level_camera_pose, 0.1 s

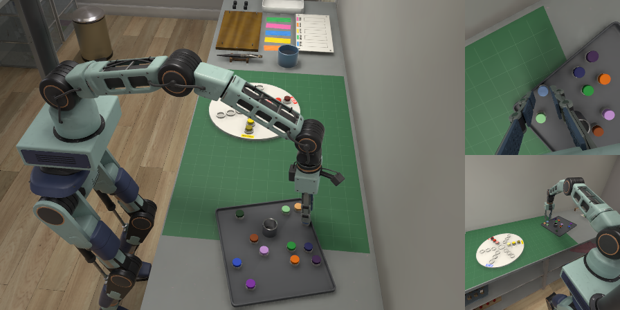R 222 982 793, 10 99 -2, -27 0 -96, 35. Base. Camera 1867, 0 69 72, 100 0 0
R555746448510599498473500404035 B500500500

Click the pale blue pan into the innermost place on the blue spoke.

R555750448510599498473500404035
